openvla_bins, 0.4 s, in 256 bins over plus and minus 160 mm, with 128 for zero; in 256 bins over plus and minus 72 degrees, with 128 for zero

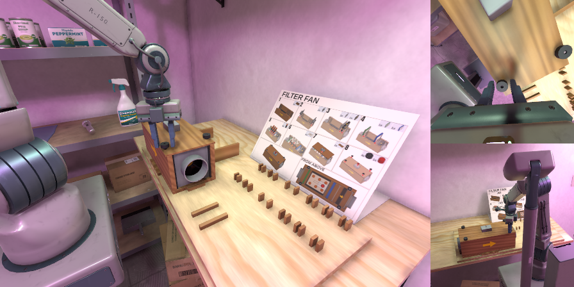R -147 -2 578, 4 91 42, 100 -6 4, 35. Base. Camera 416, -4 -90 -42

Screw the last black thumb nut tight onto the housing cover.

128 128 128 125 51 93 81 128 128 128
